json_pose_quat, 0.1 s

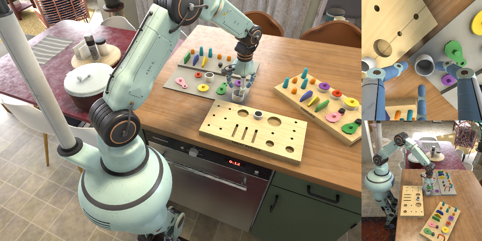R 491 -245 997, 0 0 -100, 93 37 0, 64, tips 0 -41 147, 34 20 146, -35 20 146. Base. Camera -344 -430 1690, 59 35 -73, 45 -89 -6
{"arm": {"position": [0.491, -0.245, 0.997], "rotation": [0.000, 0.560, 0.829, -0.002], "gripper": 0.064, "thumb": [0.000, -0.041, 0.147], "index": [0.034, 0.020, 0.146], "middle": [-0.035, 0.020, 0.146]}, "base": [0.000, 0.000, 0.000]}

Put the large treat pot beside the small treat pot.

{"arm": {"position": [0.496, -0.241, 0.987], "rotation": [0.001, 0.560, 0.829, 0.001]}}
